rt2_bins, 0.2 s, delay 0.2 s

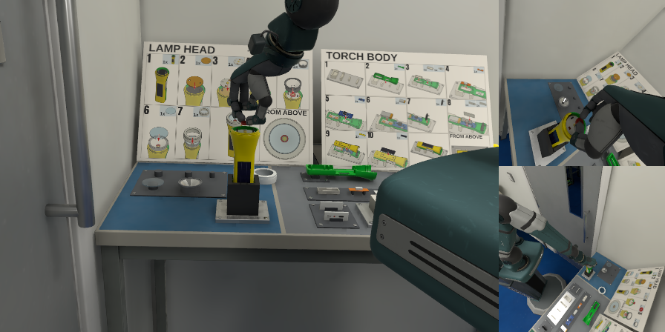R 534 109 168, -1 6 -100, 99 11 0, 3, tips 17 33 107, 18 58 108, 7 43 68. Camera -135 470 372, 82 -45 -34, -47 -88 4

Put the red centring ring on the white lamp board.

0 128 128 126 128 128 128 254 128 128 128 128 128 128 128 128 128
